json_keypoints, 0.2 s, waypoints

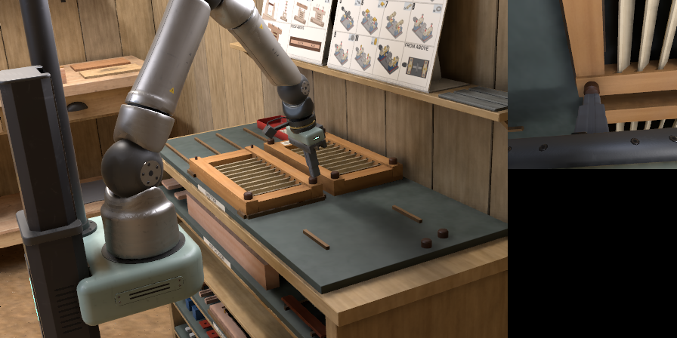R 527 174 89, 20 0 -98, 0 100 0, 0. Base. Camera -213 -1183 640, 37 87 -33, 91 -41 -8
{"arm": {"points": [502.2, 174.3, 206.0, 526.6, 164.3, 88.5, 526.6, 184.3, 88.6]}, "base": [0.0, 0.0, 0.000]}

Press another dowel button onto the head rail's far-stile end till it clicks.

{"arm": {"points": [502.7, 174.5, 209.1, 526.7, 164.1, 91.6, 526.7, 184.6, 91.6]}, "base": [0.0, 0.2, 0.000]}
